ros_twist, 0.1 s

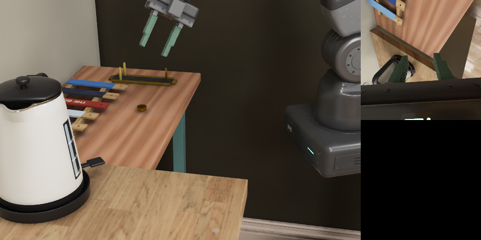R 532 -55 225, 49 24 -83, -87 6 -49, 46. Camera 743 1129 620, -20 -88 -44, -97 23 -2

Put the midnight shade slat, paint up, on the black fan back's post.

twist: {linear: {x: 0.043, y: -0.117, z: -0.008}, angular: {x: -0.57, y: -0.01, z: 0.41}}
gripper: {position: 0.046}
